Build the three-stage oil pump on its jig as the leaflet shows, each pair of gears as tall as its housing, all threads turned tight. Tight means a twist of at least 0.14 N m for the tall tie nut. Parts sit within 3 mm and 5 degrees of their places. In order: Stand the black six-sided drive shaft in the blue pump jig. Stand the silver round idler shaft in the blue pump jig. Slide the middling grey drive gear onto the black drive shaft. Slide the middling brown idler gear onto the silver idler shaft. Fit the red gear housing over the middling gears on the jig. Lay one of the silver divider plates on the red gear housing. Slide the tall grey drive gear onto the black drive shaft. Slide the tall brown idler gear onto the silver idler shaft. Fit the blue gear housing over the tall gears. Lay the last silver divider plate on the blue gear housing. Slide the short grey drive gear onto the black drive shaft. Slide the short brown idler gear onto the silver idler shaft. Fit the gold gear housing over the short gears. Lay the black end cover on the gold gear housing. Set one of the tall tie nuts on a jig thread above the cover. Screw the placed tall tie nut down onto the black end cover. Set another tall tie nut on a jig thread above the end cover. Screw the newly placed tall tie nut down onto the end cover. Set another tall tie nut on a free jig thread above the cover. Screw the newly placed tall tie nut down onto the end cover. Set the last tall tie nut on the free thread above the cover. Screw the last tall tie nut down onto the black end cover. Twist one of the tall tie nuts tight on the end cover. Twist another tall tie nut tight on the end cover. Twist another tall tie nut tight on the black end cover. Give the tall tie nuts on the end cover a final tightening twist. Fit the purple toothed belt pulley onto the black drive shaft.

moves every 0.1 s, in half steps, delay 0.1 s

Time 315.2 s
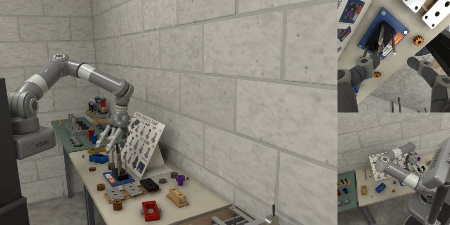C512 R437611602485599500459494409049t500463676i530624657m500535678r470624657e362514643

R500468475497464495500
R501470477499464496500
R504474481499464496500
R506480482499464496500
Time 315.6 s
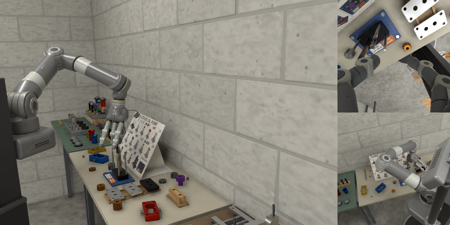C512 R437604597490599495486494401050t500463676i530624657m500535678r470624657e359505639

R511488485499464496500e495482489
R516496490500462498500
R523504495498462499500
R526510498500464498500
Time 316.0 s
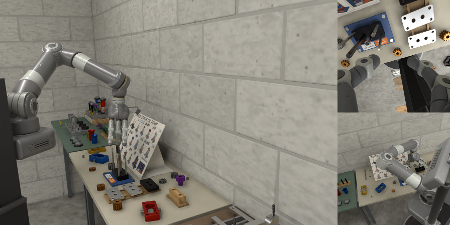C512 R440602594494600492516493401050t500463676i530624657m500535678r470624657e359500636

R527514500500464500500
R527512500500464500500
R528512497500464498500
R528512497500464498500
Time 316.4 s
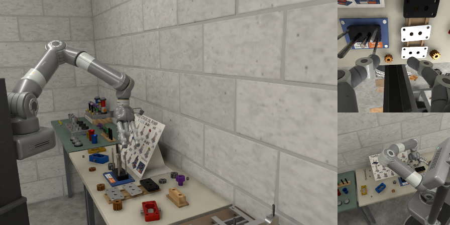C512 R447605594496599491543493410050t500463676i530624657m500535678r470624657e364497634

R526512498500464498500
R526512498500464498500
R527512500500464500500
R527512500500464500500e524494490
